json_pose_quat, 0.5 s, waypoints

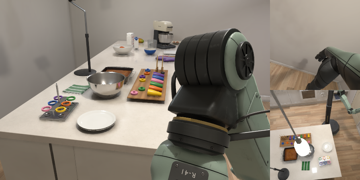R 603 -386 293, 0 0 -100, 100 0 0, 115, tips 19 -13 148, 27 125 149, 5 126 150, -16 126 145. Base. Camera 738 -381 588, -83 -40 -38, -43 90 0
{"arm": {"position": [0.603, -0.386, 0.293], "rotation": [0.001, 0.707, 0.707, 0.001], "gripper": 0.115, "thumb": [0.019, -0.013, 0.148], "index": [0.027, 0.125, 0.149], "middle": [0.005, 0.126, 0.150], "ring": [-0.016, 0.126, 0.145]}, "base": [0.000, 0.000, 0.000]}

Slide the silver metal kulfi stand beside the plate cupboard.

{"arm": {"position": [0.602, -0.387, 0.293]}, "base": [0.095, -0.009, -0.190]}
